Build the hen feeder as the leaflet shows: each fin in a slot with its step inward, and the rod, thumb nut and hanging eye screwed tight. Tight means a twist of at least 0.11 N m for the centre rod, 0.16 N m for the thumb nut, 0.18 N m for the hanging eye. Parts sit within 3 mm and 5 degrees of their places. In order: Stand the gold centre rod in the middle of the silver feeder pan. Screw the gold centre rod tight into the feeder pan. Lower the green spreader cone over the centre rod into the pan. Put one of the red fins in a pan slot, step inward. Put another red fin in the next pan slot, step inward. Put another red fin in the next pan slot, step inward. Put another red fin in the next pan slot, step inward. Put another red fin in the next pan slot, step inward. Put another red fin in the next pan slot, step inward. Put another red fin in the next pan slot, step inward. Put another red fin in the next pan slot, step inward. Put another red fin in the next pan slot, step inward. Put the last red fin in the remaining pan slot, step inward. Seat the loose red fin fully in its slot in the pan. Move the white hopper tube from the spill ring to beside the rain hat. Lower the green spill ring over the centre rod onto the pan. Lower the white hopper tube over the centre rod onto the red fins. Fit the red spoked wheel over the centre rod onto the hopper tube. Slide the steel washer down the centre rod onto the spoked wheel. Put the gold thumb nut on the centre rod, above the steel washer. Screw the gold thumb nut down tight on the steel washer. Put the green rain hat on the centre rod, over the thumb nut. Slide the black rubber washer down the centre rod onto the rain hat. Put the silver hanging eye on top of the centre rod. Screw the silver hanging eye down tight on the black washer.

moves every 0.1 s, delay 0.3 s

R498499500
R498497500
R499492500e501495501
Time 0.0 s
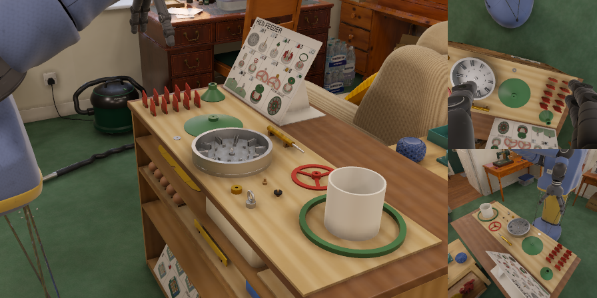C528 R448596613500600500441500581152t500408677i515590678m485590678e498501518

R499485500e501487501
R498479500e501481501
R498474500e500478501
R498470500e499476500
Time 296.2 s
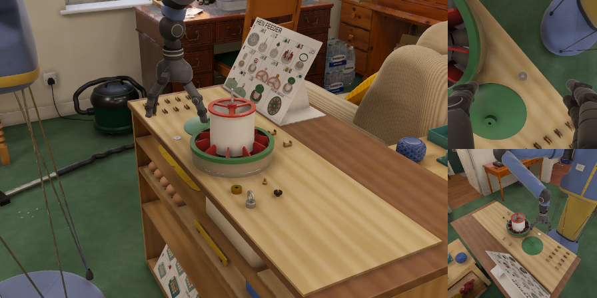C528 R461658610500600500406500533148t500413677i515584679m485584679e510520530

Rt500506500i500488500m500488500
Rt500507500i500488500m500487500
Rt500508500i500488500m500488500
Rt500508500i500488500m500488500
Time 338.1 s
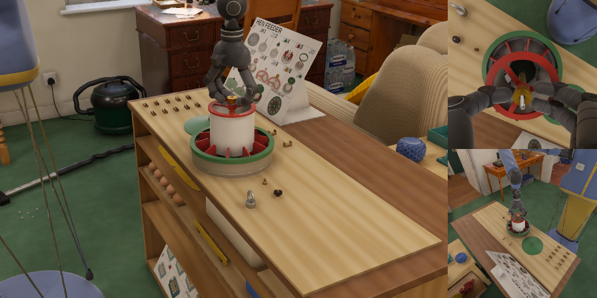C528 R503636575500600500417500556031t500472659i515526660m485526660e501507476

R499498501500452499500
R498498501500452500500e500495503
R498499500500452500500
R499499500500452499500e499492501
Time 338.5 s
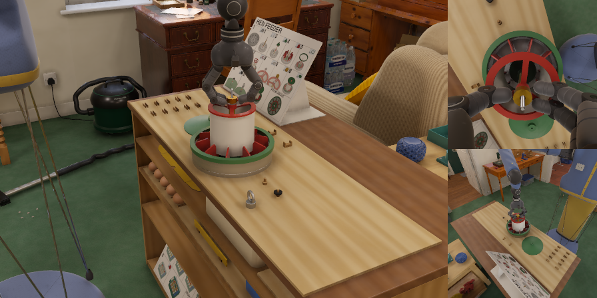C528 R503636575500600500401500490031t500472659i515526660m485526660e501505477

R499499500500452499500
R499497501500452500500
R498498501500451500500e500495503
R498499500500450499500
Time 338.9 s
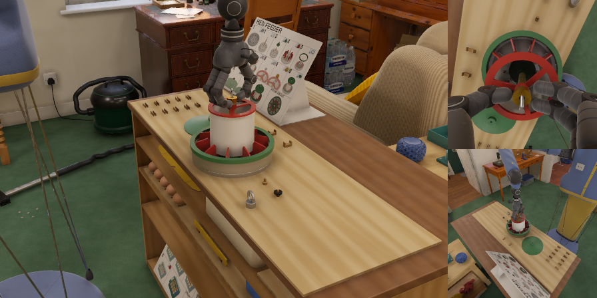C528 R503636575500600500431500427031t500472659i515526660m485526660e501502479

R499499501500449499500e499491503
R499499500500449500500
R499498501500450500500
R498498501500450500500e500494502
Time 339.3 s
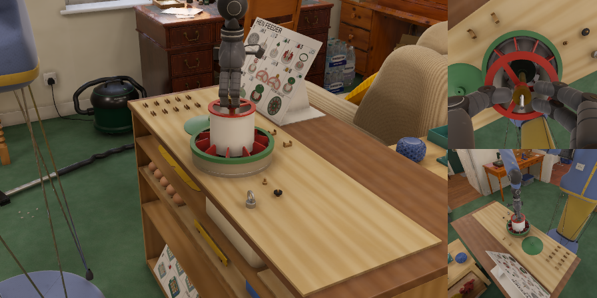C528 R503636575500600500496500400031t500472659i515526660m485526660e501499480

R498498500500450500500
R499498500500449500500e499491503
R498499500500450500500
R498498501500456499500
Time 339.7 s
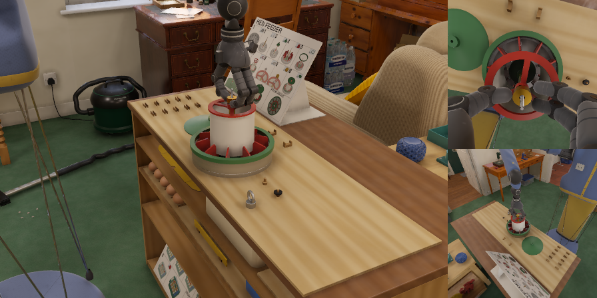C528 R503636575499600500565500424031t500472659i515526660m485526660e500496482

R499498500500474499500
R499499500e499497500
hold
hold
